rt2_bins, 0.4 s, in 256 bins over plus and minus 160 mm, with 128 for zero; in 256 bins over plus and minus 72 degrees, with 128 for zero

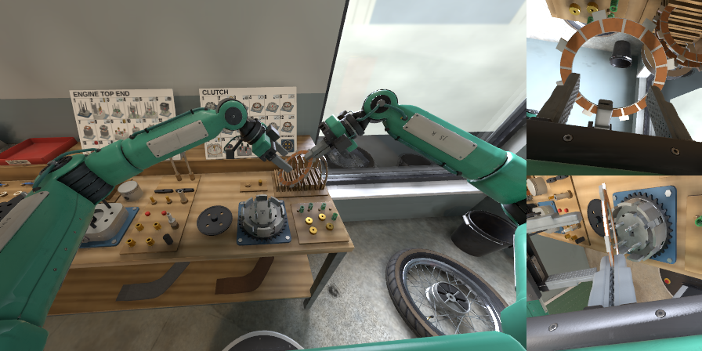R 568 -178 239, 2 71 -71, -1 -71 -71, 2. L 573 -105 229, 0 -71 -70, 100 -1 1, 72. Base. Camera 140 -7 545, 76 -5 -65, -7 -100 0

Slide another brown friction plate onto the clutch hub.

0 128 128 128 128 128 128 255 128 109 109 128 129 128 89 128 128 128
